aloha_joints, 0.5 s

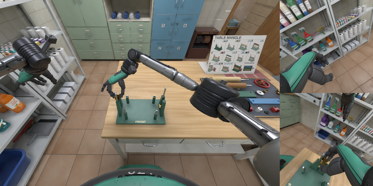R joints 69 4 -68 59 96 -76 -43, 458 117 158, -26 -1 -96, -7 100 1, 23, tips 21 30 125, 23 68 126, 3 67 124, -15 134 108, -39 124 85. L joints 55 75 -52 119 39 -108 120, 451 418 256, 24 6 -97, -9 -99 -9, 33, tips 19 -24 125, 21 -72 125, 4 -73 125, -16 -134 108, -39 -123 85. Torso joints 326. Base. Head 0 46. Camera 102 0 580, 66 0 -75, 0 -100 0
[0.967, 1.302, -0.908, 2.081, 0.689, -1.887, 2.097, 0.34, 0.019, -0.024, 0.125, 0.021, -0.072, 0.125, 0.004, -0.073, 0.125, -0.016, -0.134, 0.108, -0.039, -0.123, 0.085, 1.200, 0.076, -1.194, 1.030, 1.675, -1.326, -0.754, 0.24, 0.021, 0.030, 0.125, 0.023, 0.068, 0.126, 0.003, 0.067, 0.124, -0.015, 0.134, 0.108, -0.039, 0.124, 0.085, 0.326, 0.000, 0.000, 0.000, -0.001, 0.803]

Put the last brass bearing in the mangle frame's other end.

[0.967, 1.302, -0.908, 2.081, 0.689, -1.887, 2.097, 0.35, 0.020, -0.024, 0.124, 0.021, -0.072, 0.125, 0.004, -0.072, 0.125, -0.016, -0.133, 0.109, -0.039, -0.123, 0.085, 1.195, 0.055, -1.202, 0.993, 1.668, -1.330, -0.781, 0.08, 0.020, 0.042, 0.122, 0.023, 0.061, 0.124, 0.004, 0.062, 0.123, -0.015, 0.133, 0.108, -0.039, 0.124, 0.085, 0.326, 0.000, 0.000, 0.000, 0.000, 0.802]
